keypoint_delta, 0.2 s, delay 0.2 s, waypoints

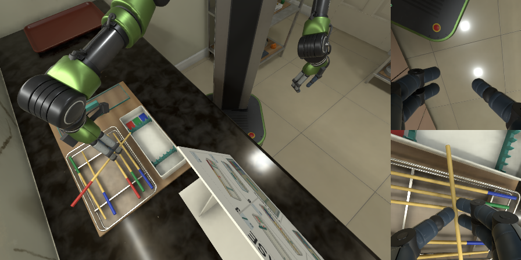R -268 485 217, 25 96 -13, 83 -28 -48, 2, tips 0 -10 145, 12 9 147, -12 9 147. L 439 664 593, 1 100 0, 95 -1 31, 40, tips 0 29 146, 12 -28 147, -12 -28 147. Base. Camera 773, -5 86 50, 100 6 0

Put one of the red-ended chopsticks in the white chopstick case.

R552504540483487437454485427t500506497i500494498m500495498 L500500500496500500505500502t500500499i500500500m500500500 B500500501
